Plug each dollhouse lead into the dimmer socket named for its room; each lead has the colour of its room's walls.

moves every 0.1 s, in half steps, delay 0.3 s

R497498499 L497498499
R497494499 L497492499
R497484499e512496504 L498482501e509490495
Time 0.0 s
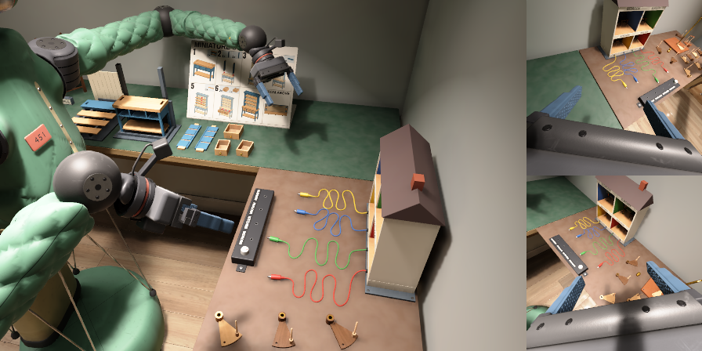C539 R479619375569565532564466431110e366636271 L519641525548562438422497438110e402619647

R497470499e509482504 L498470501e509474495
R497456499e510470505 L497456499e509462495
R496448500e515466505 L497448499e509458495
R496448500e518468506 L497448499e510460497
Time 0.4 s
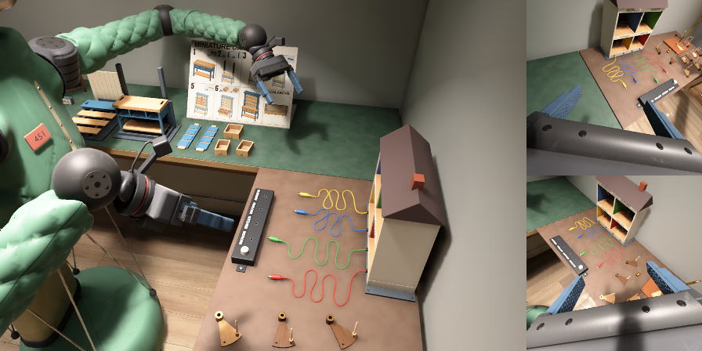C539 R480617374569566532564466431110e367635271 L519639525548562438422497438110e402618647

R498452501e518472506 L498452501e510464497
R500458500e512472504 L498458501e509466495
R497458499e509468504 L497458499e509464495
R497454499e509468504 L497454499e510460497
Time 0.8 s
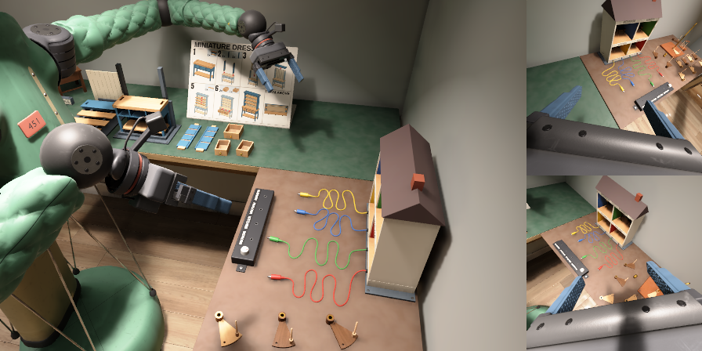C539 R479607375569565532564466431110e367626271 L519628525548562438422497438110e402609647

R497454499e512468504 L497454499e509460495
R497456499e509466504 L498456501e509460495
R497458499e509466504 L498456501e509460495
R497454499e512466504 L498452501e510460497
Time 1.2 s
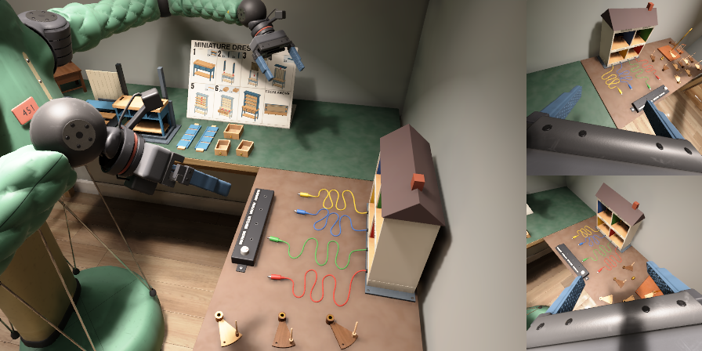C539 R480598375569565532564466431110e367618272 L519619525548562438422497438110e402600647

R497458499e512470504 L497458499e510464497
R496464500e509474504 L497466499e509468495
R497472499e502474503 L497474499e507470496
R497486499e505488504 L497486499e508484498
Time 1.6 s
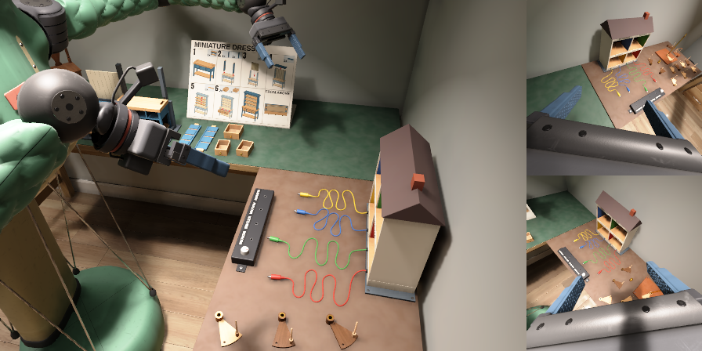C539 R480588375569566532564466431110e367608271 L519610525548562438422497438110e402590647

hold
L498498501
hold
hold
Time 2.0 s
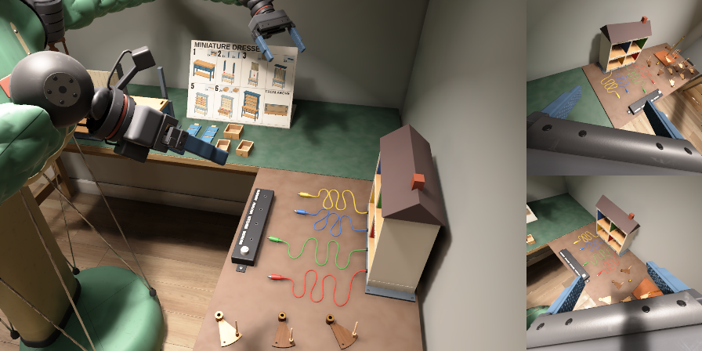C539 R479585375569566532564466431110e366601271 L519606525547562438422497438110e402584647

hold
B499494497
B496482491
B494470485
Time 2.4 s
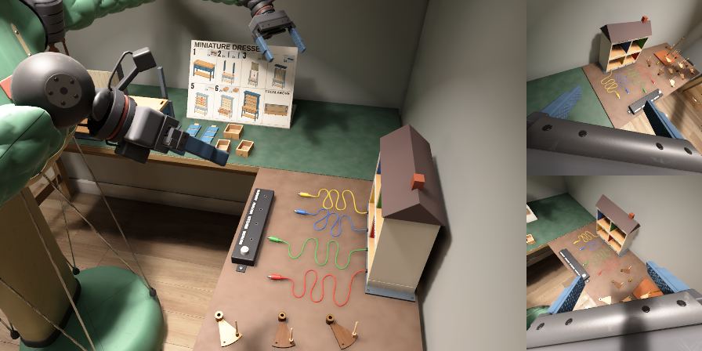C539 R480584375569565532564466431110e366601271 L519606525547562438422497438110e402584647

B492460480
B490452476
B489449474
B489451474
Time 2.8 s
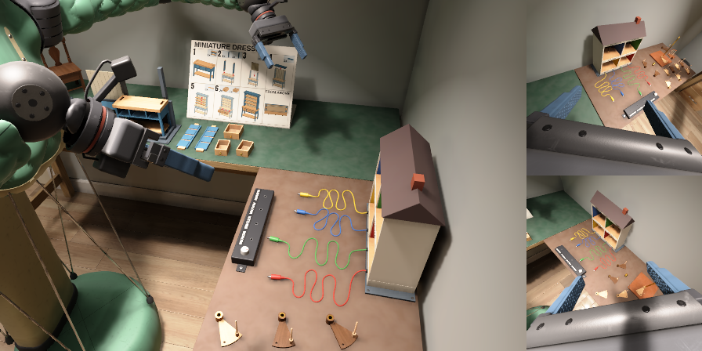C539 R474584362570566529562466429110e358600263 L519606511545562436420497440110e405584638

B491457477
B493465482
B495476487
B498490494
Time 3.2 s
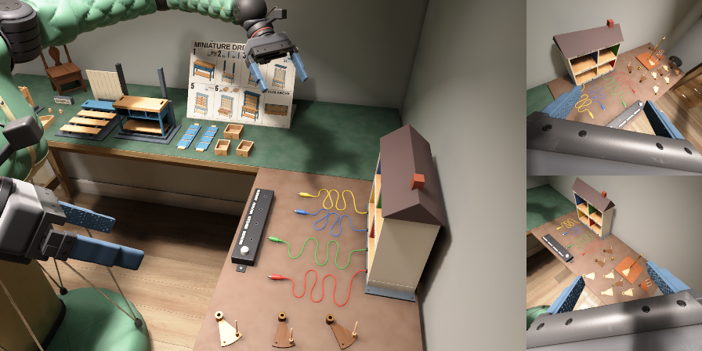C539 R460585327572565525557466425110e338601241 L515606473541562433415498447110e412584611

hold
hold
hold
hold
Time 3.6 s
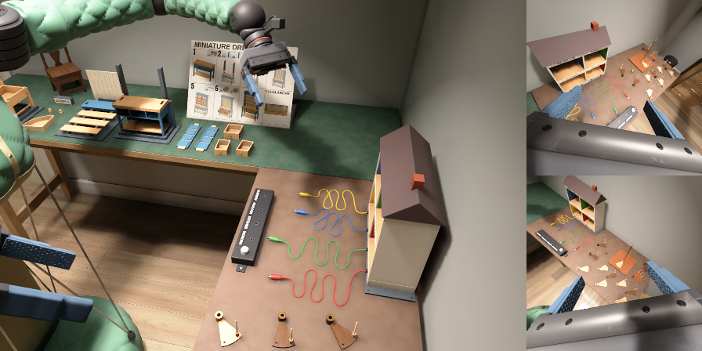C539 R454585316572565522554466423110e329602230 L514606460539562432414498449110e414584597

hold
hold
hold
hold
